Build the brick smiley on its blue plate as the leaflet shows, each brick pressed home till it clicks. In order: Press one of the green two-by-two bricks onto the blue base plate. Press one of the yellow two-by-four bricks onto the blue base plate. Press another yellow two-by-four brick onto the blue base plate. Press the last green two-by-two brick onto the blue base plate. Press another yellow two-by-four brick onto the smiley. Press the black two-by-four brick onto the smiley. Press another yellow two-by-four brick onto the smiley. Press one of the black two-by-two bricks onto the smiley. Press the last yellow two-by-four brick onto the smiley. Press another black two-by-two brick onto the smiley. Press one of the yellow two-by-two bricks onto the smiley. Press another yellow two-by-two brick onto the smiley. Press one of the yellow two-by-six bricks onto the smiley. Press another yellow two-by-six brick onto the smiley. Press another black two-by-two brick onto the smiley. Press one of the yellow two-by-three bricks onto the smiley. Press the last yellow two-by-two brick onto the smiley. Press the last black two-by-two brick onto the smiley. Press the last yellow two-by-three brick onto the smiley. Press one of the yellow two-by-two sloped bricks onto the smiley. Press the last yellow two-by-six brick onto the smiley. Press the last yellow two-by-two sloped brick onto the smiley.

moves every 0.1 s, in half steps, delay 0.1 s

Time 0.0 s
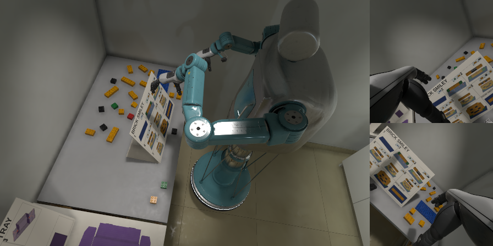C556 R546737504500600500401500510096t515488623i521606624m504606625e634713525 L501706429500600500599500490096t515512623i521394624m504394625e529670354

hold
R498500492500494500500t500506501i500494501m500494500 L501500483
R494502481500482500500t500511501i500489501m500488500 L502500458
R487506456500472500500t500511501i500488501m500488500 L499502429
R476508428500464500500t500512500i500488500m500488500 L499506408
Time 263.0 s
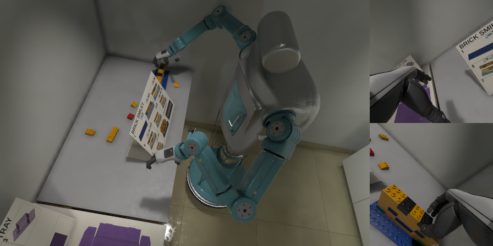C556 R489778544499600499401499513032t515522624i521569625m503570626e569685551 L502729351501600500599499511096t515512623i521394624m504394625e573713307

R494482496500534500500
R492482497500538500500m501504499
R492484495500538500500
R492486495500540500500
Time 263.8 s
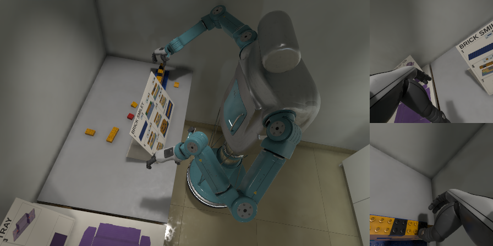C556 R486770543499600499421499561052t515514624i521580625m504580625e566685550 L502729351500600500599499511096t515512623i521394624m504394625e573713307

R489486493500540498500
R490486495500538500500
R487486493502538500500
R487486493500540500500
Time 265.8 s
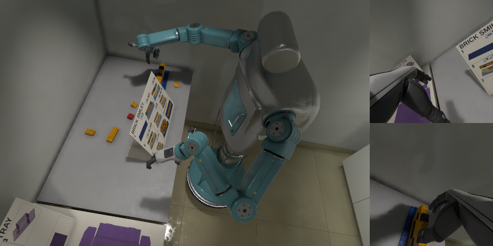C556 R475757536500600499551500586052t515514624i521580625m504580625e532695521 L502729351501600500599499511096t515512623i521394624m504394625e573713307

R496496498500528500500
R498498498500520500500
R498500498500512500500
hold
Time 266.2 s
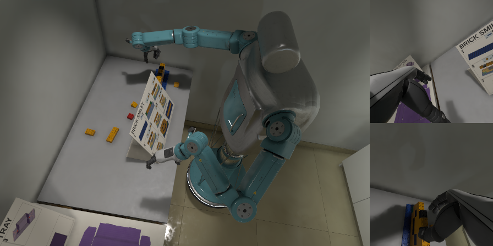C556 R474756535500600499568500573052t515514624i521580625m504580625e527694512 L502729351501600500599499511096t515512623i521394624m504394625e573713307

hold
hold
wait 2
R502500502
hold
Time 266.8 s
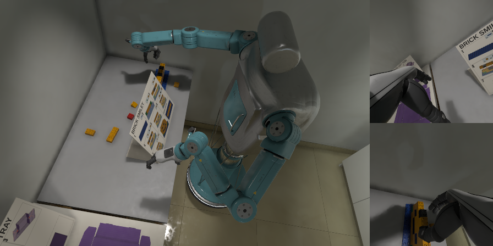C556 R473756535500600500569500572052t515514624i521580625m504580625e526693511 L502729351501600500599499511096t515512623i521394624m504394625e573713307

hold
hold
B501500501
B505501508
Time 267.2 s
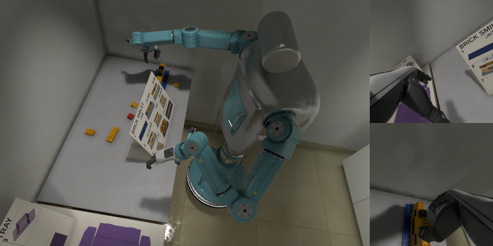C556 R474756535500600500569500572052t515514624i521580625m504580625e527694511 L502729351501600500599499511096t515512623i521394624m504394625e573713307

R498500500 B512502520
B520503534
B527504547
B533506557
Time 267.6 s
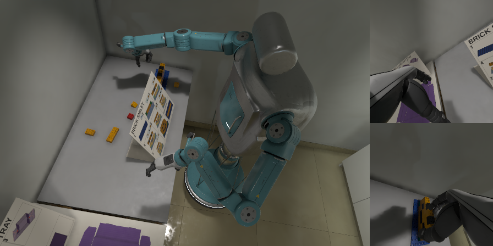C556 R459756523500600499564500577052t515514624i521580625m504580625e517693505 L502729341500600500598500519096t515512623i521394624m504394625e575713304

B538507565
B540508570
B541508571
B540508569
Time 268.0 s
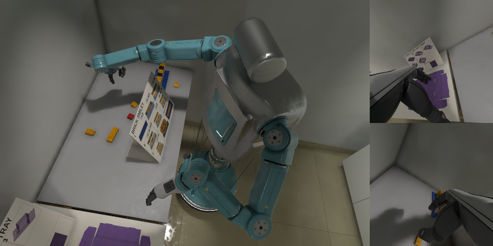C556 R425756483501600500547500588052t515514624i521580625m504580625e487693479 L504730315500600500592499539096t515512623i521394624m504394625e583714294

B537507565
B533506558
B528505549
B521503537
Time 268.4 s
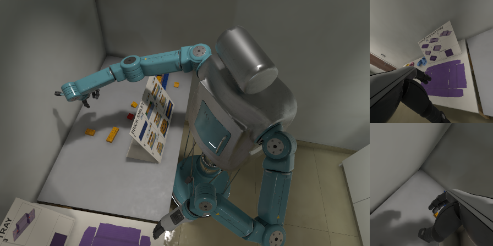C556 R402756441501600500529500596052t515514624i521580625m504580625e462693447 L511730291500600501583499556096t515512623i521394624m504394625e593714285

B513502523
hold
hold
hold
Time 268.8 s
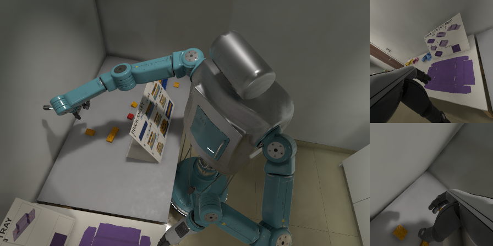C556 R396756428501600500523500597052t515514624i521580625m504580625e454693434 L515730284500600501580499560096t515512623i521394624m504394625e598714282

hold
hold
hold
hold
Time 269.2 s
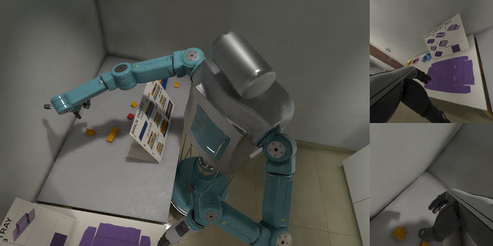C556 R396756428500600500523500597052t515514624i521580625m504580625e454693434 L515730284500600501580499560096t515512623i521394624m504394625e598713282

hold
R500508500e500514500 L500508500e499512502
R500522500e501534503 L500522500e496528503
R500538500e500552504 L500538500e495544502
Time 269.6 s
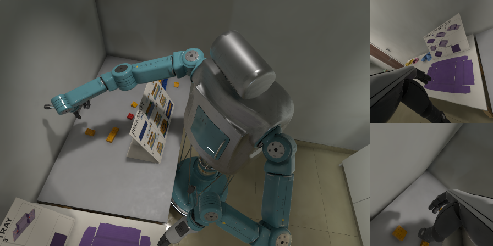C556 R396757428501600500523500597052t515514624i521580625m504580625e454694434 L515731284500600501580499560096t515512623i521394624m504394625e598714283

R498548499e498560504 L498548499e495554502
R500556500e499564502 L498554499e496558503
R500550500e498562504 L500548500e496552500
R500542500e496556507 L500542500e495548497
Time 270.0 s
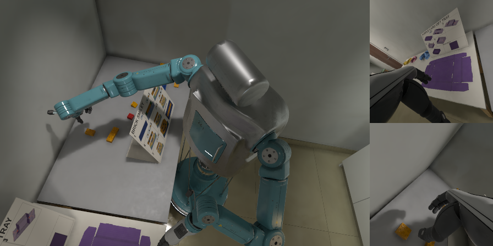C556 R396768428501600500523500597052t515514624i521580625m504580625e454706435 L514741284500600501580499560096t515512623i521394624m504394625e597725283

R500540500e496552509 L500540500501500498500e495546497
R500538500e493546510 L500538500e493544496
R500538500e489538513 L500538500e495544497
R500538500e488534514 L500538500e496546498
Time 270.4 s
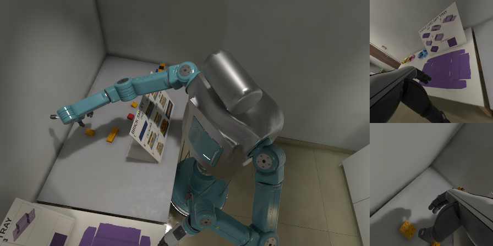C556 R396776428501600500523500597052t515514624i521580625m504580625e453718437 L515750284501600501580499560096t515512623i521394624m504394625e596735283

R500536500e488532514 L500538500e495546497
R500536500e488532514 L500536500e496544496
R500534500e488532514 L500534500e496544496
R500534500e488532514 L500534500e495544497
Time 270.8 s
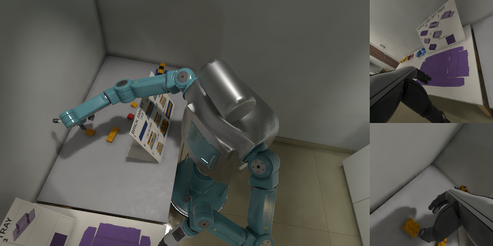C556 R396784428500600500523500597052t515514624i521580625m504580625e451725440 L515758284501600501580499560096t515512623i521394624m504394625e595744283

R500528500e488530516 L500528500499500502500e491544496
R500516500e489522517 L502516501e489536495
R502504501
hold
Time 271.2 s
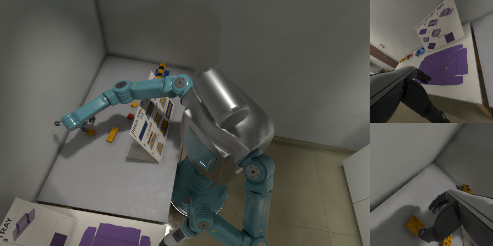C556 R396789428500600500523500597052t515514624i521580625m504580625e449731444 L515762284500600501580499560096t515512623i521394624m504394625e594753282

hold
hold
hold
R494542495t500504500i500497500m500498500
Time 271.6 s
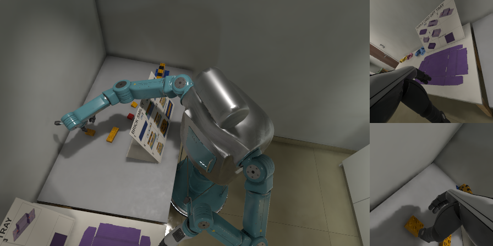C556 R396789428500600500523500597052t515514624i521580625m504580625e449731445 L515762284500600501580499560096t515512623i521394624m504394625e593753282

R490576493500498500500t500506500i500495500m500496500 L500500500
R494574495t500506500m500495500
R496546498t500505500i500495500m500496500
R500524500t500504500i500495500m500496500
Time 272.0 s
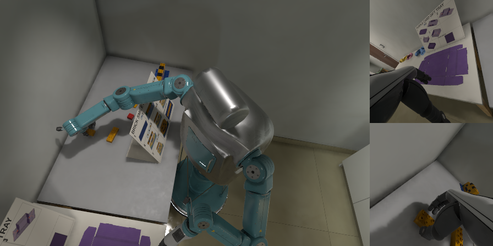C556 R395801427501600500522500597042t515519624i521575625m504576625e450735438 L515762284500600501580499560096t515512623i521394624m504394625e593753282

R500512500t500504500m500496500
Rt500504500i500496500m500496500
Rt500504500i500496500m500496500
Rt500504500i500496500m500496500
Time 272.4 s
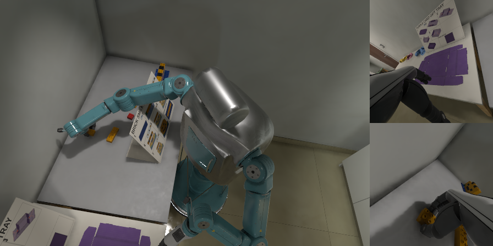C556 R395804427500600500522500597032t515523624i521570625m504571625e450736436 L515762284500600501580499560096t515512623i521394624m504394625e593753282

Rt500504500i500495500m500496500
Rt500499500i500501500m500496500
Rt500504499i500498499m499500500
Rt501510497i500494498m500499499
Rt501517496i500490498m500498499
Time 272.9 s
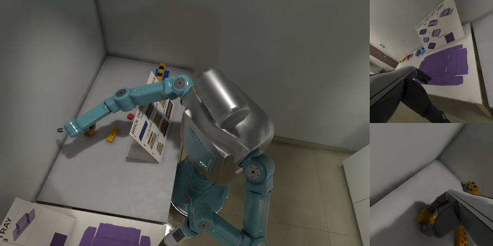C556 R395803427500600500522500597030t515524625i521568625m504568625e450736436 L515762284500600501580499560096t515512623i521394624m504394625e593753282

Rt501516496i500490498m500496499
Rm500495499
R500496500i499489497
R497474496500498500500m500495498
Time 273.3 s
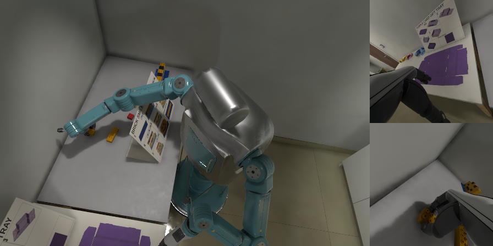C556 R395803427500600500522500597027t515527624i521568625m504569625e450736436 L515762284500600501580499560096t515512623i521394624m504394625e593753282

R496450498499494502500
R499444506499484502500
R505452518500472500500
R508452529501464498500
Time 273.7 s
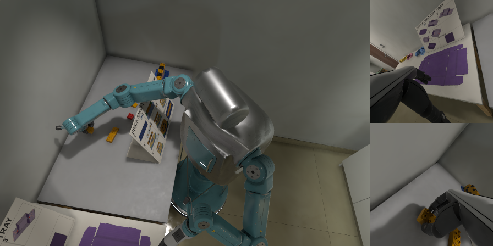C556 R395795427499600500517501599027t515526624i520568625m504568625e449734442 L515762284500600501580499560096t515512623i521394624m504394625e593753282

R511448537501462498500e508468584
R515446543500460500500
R517444546498460499500
R517442551501460498500
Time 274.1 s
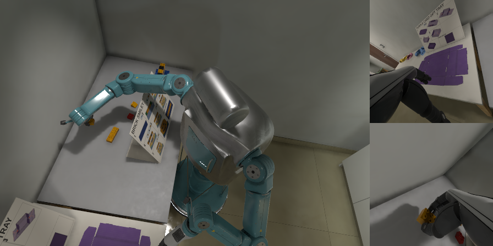C556 R397784435499600500489500599027t515526624i520568625m504568625e451728460 L515762284500600501580499560096t515512623i521394624m504394625e593753282

R516440553501462498500
R517438555500462500500
R519436556500462500500
R518436558501460498500
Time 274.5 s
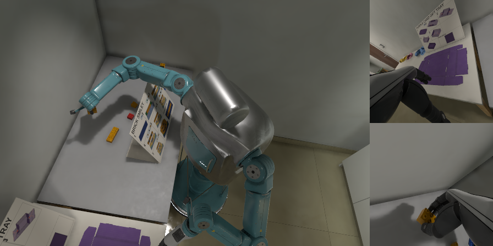C556 R400772446499600500461499592027t515526624i520568625m504568625e457718478 L515762284500600501580499560096t515512623i521394624m504394625e593753282

R518438558499460497500
R520438559498462499500
R519436561500462500500
R519434561500460500500
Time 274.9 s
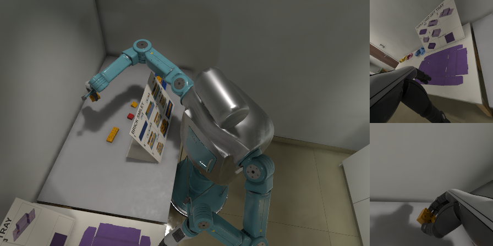C556 R404758458500600500436500577027t515526624i520568625m504568625e469704493 L515762284500600501580499560096t515512623i521394624m504394625e593753282

R519436561500460500500e583442545
R520436559500462500500e585452540
R520438559500462500500e586462534
R519440561500460500500
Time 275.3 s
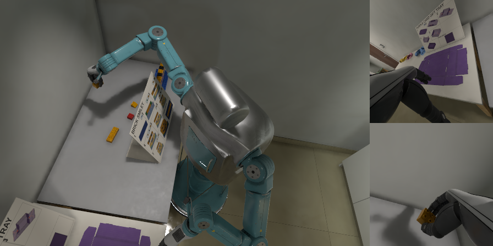C556 R408745471499600501417499556027t515526624i520568625m504568625e487692503 L515762284500600501580499560096t515512623i521394624m504394625e593753282

R517442560500460500500
R516440557500460500500
R517442555500460500500
R516446553500460500500
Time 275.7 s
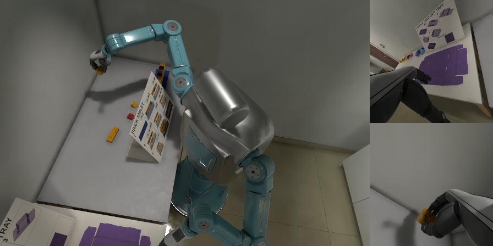C556 R412732483499600500404499529027t515526624i520568625m504568625e503686508 L515762284500600501580499560096t515512623i521394624m504394625e593753282

R515452550500460500500
R514458545500462500500
R513464538500464500500
R508476524500470500500
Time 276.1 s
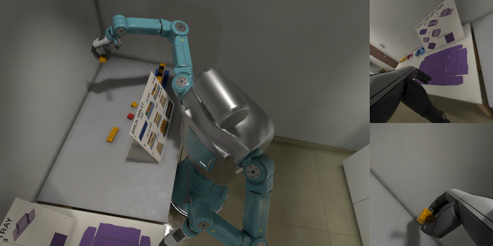C556 R416721493499600500400499501027t515526624i520568625m504568625e510688509 L515762284500600501580499560096t515512623i521394624m504394625e593753282

R505488513502478501500
R502496505
R500498500500496500500
R500500500
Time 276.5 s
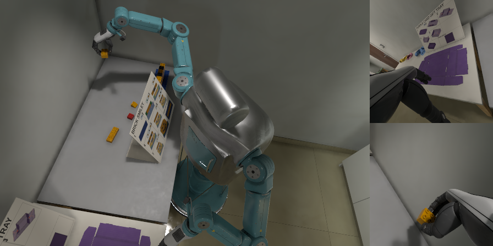C556 R417718497498600500401498485027t515526624i520568625m504568625e510690510 L515762284500600501580499560096t515512623i521394624m504394625e593753282

hold
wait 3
R502500501
R502500501501500498500
hold
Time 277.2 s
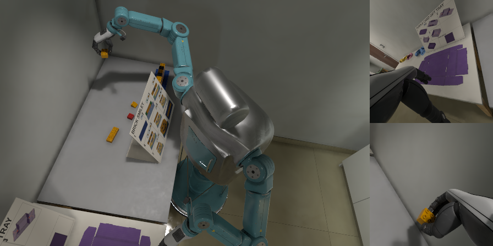C556 R417718497498600500401498484027t515526624i520568625m504568625e510690510 L515762284500600501580499560096t515512623i521394624m504394625e593753282

hold
B499500499
B492501494
B479502484
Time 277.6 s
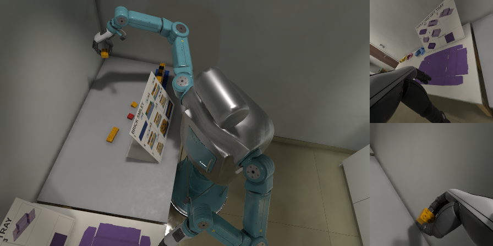C556 R417718497499600500401499485027t515526624i520568625m504568625e510690510 L515762284500600501580499560096t515512623i521394624m504394625e593753282

B465503473
B453504464
B446505459
B443505456
